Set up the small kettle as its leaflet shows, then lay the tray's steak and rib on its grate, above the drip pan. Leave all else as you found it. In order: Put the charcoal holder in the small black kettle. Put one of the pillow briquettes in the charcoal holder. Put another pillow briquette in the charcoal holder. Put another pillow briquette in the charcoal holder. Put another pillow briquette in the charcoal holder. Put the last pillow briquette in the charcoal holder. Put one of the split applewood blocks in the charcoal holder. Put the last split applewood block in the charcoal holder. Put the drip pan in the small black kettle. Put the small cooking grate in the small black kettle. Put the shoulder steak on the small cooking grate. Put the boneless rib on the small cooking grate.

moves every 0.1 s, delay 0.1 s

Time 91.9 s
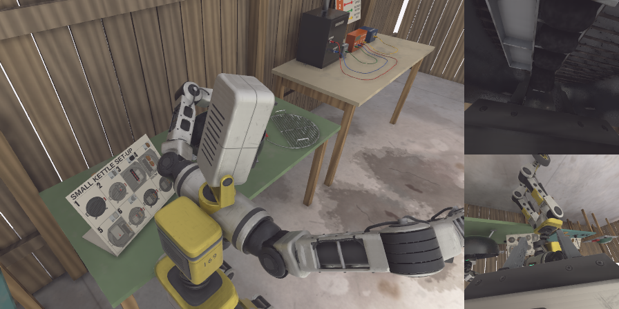C539 R602681364428569504495500400059e584616327 L492715550454577544431500428044e460638499

L501509500
L500505500
L500502500
hold
hold
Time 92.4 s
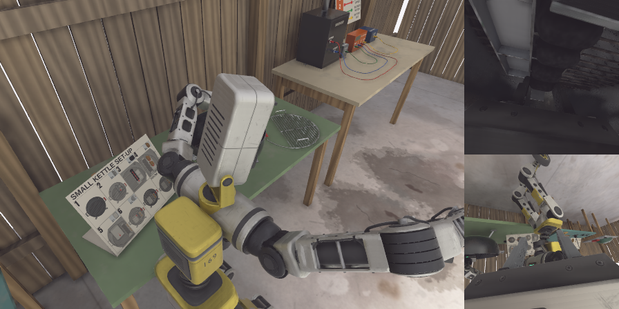C539 R602681364428569504495500400059e584616327 L492719550454578544431500428044e461639500

L500500500500499500515
hold
hold
hold
L500497500
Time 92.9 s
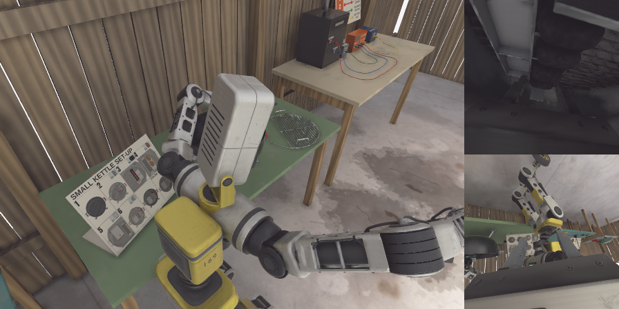C539 R602681364428569504495500400059e584616327 L492719550454578543431500427059e461639500

L497483499
L493468498500498500500
L486460495500494500500e480484494
L478459493500491501500e477485494
L471461491500489501500
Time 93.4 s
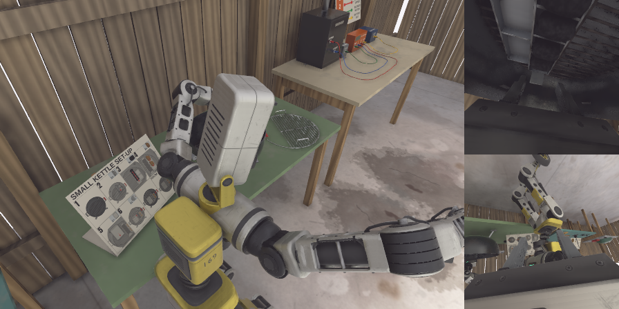C539 R602681364428569504495500400059e584616327 L487705548452578541436500424059e453632497

L466464490500488501500
L462473489500487502500
L459482488499487502500
L457490487499488502500
L458497487500489501500
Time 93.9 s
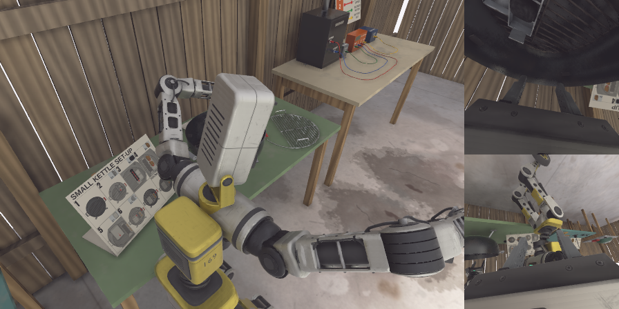C539 R602681364428569504495500400059e584616327 L468690542442577528454498411059e437628492

L468500491500491501500e479499493
L481500494500494501500e490497494
L492499497e496498497
L497500499
hold
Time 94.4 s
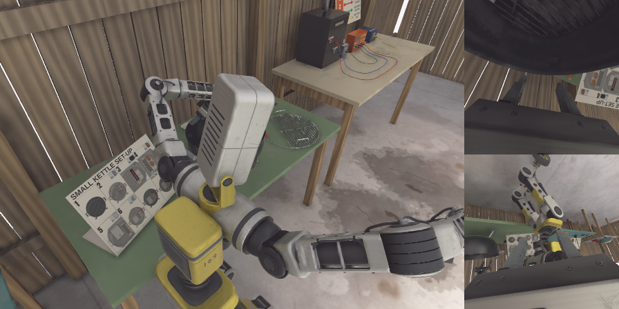C539 R602681364428569504495500400059e584616327 L455689537439576522465498407059e430628489

hold
hold
B507500500
B519500500
B534500500
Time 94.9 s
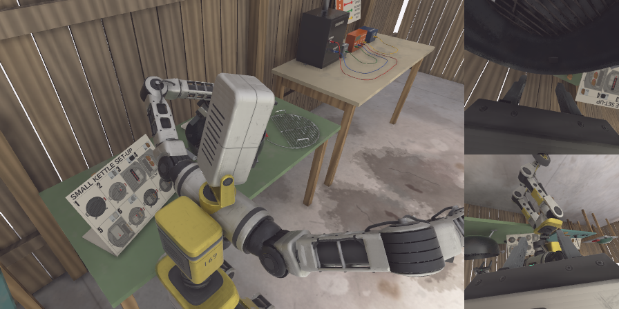C539 R604681366428570504495500400059e587616329 L457689539439576522465498407059e432628492

B545500500
B554500500
B559500500
B561500501
B560500501
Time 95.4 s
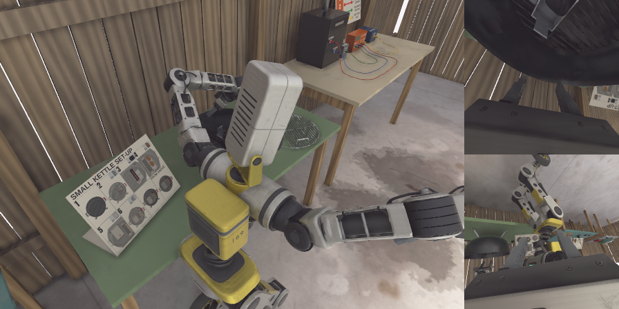C539 R624681388428569504495500400059e607616351 L478690561439576522465498406059e453628513

B555500500
B547500500
B536500500
B523500500
B509500500
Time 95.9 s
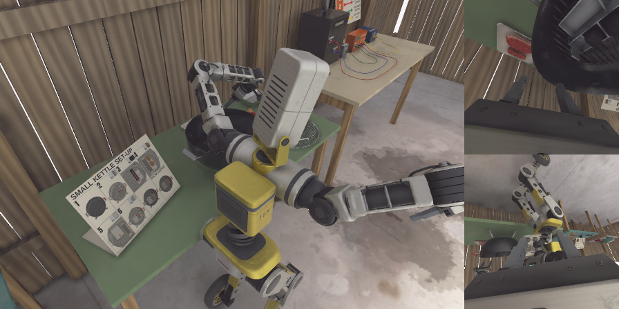C539 R641681405428569503495500400059e623616368 L494690578438576521465498406059e469628530

hold
hold
hold
hold
hold
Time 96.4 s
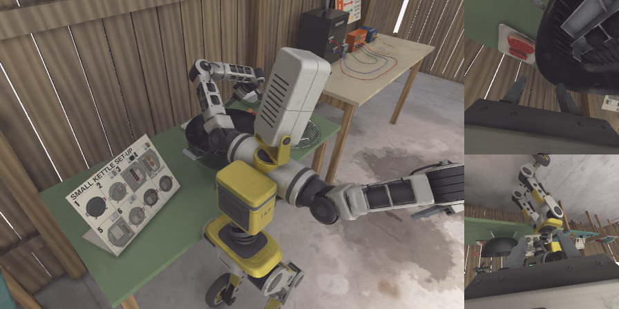C539 R640681405428569504495500400059e623616368 L494690578439576522465498406059e469628530

hold
L482500495500500500515e486495491
L464500491e469496483
L454499488e462497477
L451500487e461500474
L450500486500499501500e462502472
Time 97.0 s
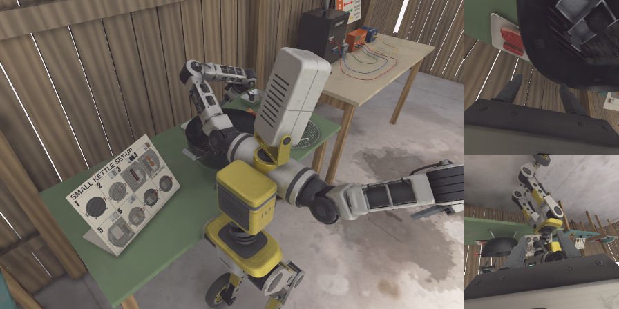C539 R640681405428569504495500400059e623616368 L479689574439576522465498407074e454626520

L450500485500497501500e468500471
L449500485499493502500
L449499485499489503500
L448499484499486504500
L448499483500483504500
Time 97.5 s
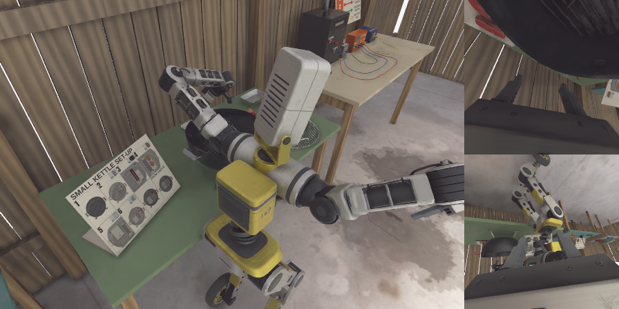C539 R641681405428569504495500400059e623616368 L452690565435575514476497403074e442624505

L448498483500482504500
L449499484499482504500
L452504484499483504500
L456510485500483504500
L462520486500482504500
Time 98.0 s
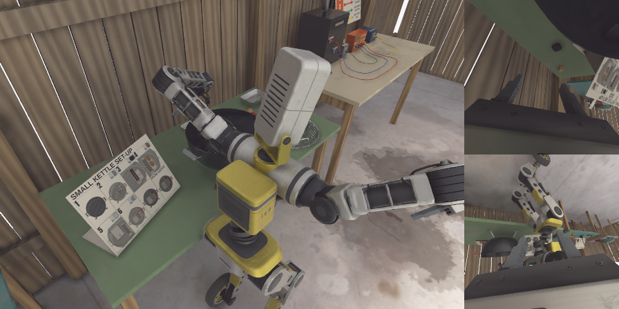C539 R641681405428569504495500400059e623616368 L424691555429570490509495401074e440622499

L467531488499482504500
L471538490499483504500
L473541490500483504500
L474542489500483504500
L474543489499483504500
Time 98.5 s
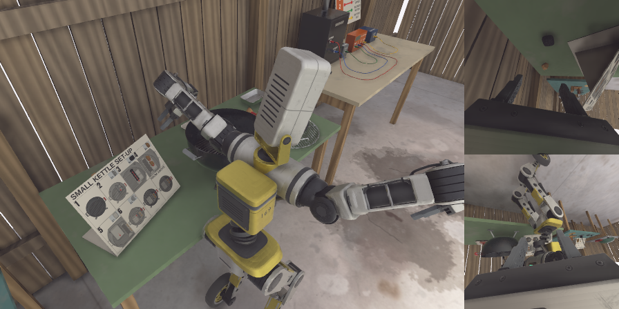C539 R641681405428569504495500400059e623616368 L407709548432565466542496409074e439634510

L475543490500483504500
L475542491500483504500
L476539491500484503500
L479536491500486503500
L485527494500490502500
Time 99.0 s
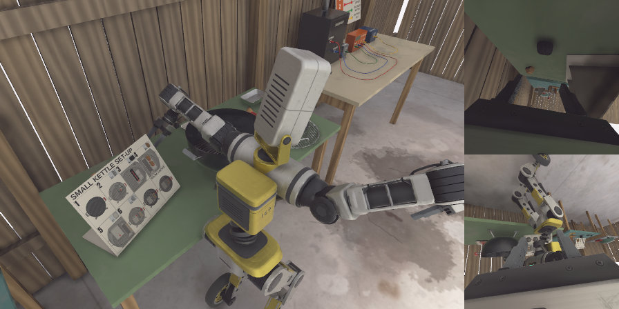C539 R641681405428569504495500400059e623616368 L394732542442560445569499427074e439654520

L491517497500494501500
L495507498500497501500
hold
hold
hold
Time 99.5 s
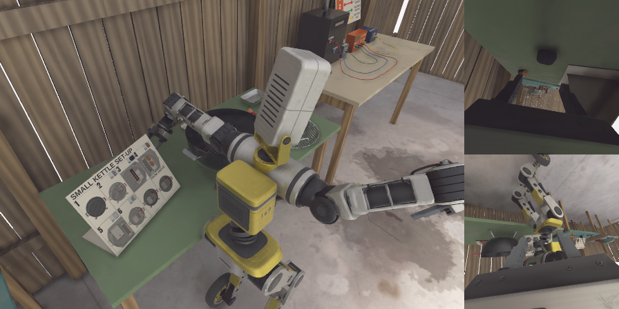C539 R641681405428569504495500400059e623616368 L390738541446559440575500433074e440660522

L499513498
L497526495500499500500
L496531493
L496528494
L497523495
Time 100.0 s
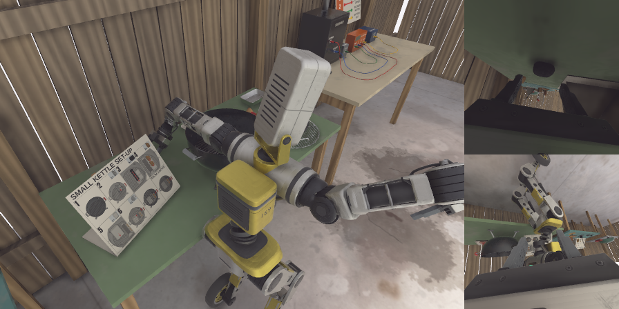C539 R641681405428569504495500400059e623616368 L389750538447559439575500434074e441670523

L498517496
L498511498
L499507499
hold
hold
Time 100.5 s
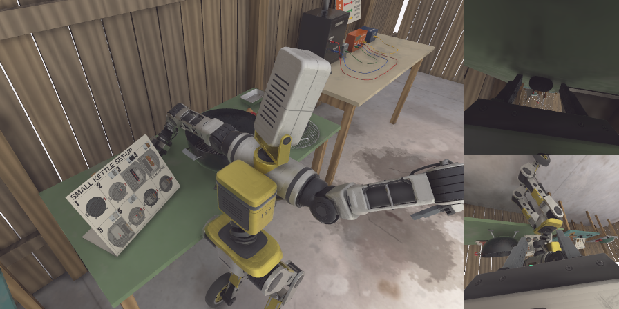C539 R641681405428569504495500400059e623616368 L388756537447559439575500434074e442675524

hold
L500500500500500500460
L500500500500500500460
L500500500500500500460
L500500500500500500460
L500500500500500500490
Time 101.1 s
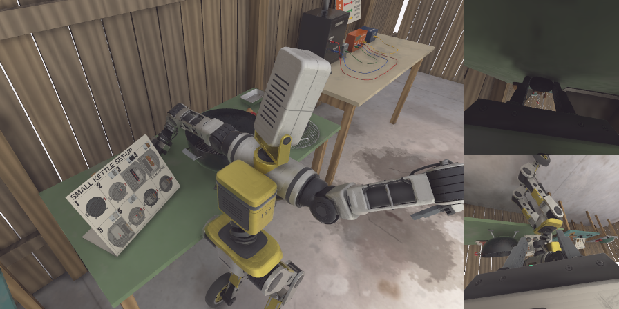C539 R641681405428569504495500400059e623616368 L388756537446559439575500434044e442674524

L500500500500500500490
L500491500501499500490
L500474500503498500500
L500462500506496500500
L501459500509492500500
L502459501512490500500e493457487
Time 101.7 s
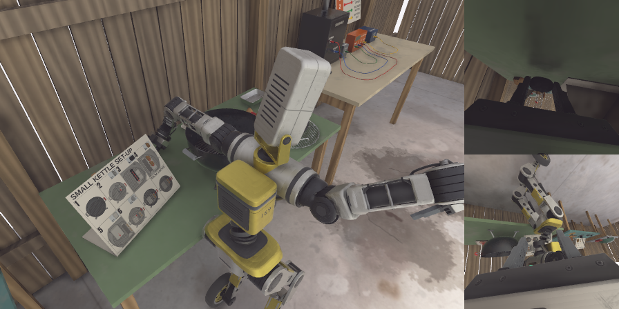C539 R641681405428569504495500400059e623616368 L388744537449562441578505438044e439659521

L502459501514489500500e493458483
L501459500514489500500e495461482
L501460501514489500500e497464480
L502461502514489500500
L501463502513489500500
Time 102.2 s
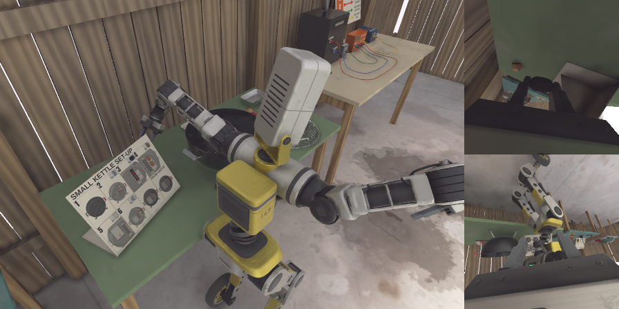C539 R641681405428569504495500400059e623616368 L389722538459577450589520458044e438637511

L501469501510491500500
L501480501507495499500
L502487503503500498500
L506491505499507496500
L510492506497513494500
